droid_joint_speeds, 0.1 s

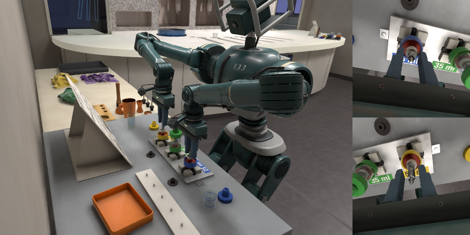R joints 108 38 -106 127 -81 78 -95, 336 -114 113, 0 0 -100, 2 -100 0, 26. L joints 109 35 -112 127 -83 72 88, 333 106 88, 0 0 -100, 0 -100 0, 26. Torso joints 392. Base. Camera 741 735 548, -44 -80 -41, -88 47 3

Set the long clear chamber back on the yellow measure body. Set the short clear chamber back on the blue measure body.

[0.20, 0.04, 0.21, -0.02, 0.32, 0.20, -0.06, 0.76, 0.19, 0.07, 0.19, 0.01, 0.30, 0.18, -0.09, 0.76, 0.000, 0.000, 0.000, 0.00]
